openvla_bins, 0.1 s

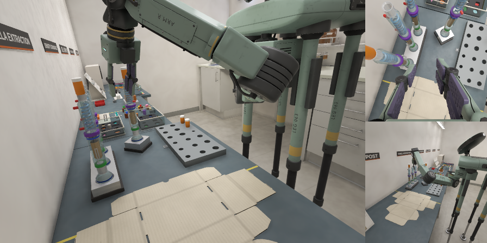R -181 -98 559, -20 75 63, 76 -29 58, 40. Base. Camera 1200, -8 -93 -36

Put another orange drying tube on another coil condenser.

136 130 146 128 138 132 86 128 128 128
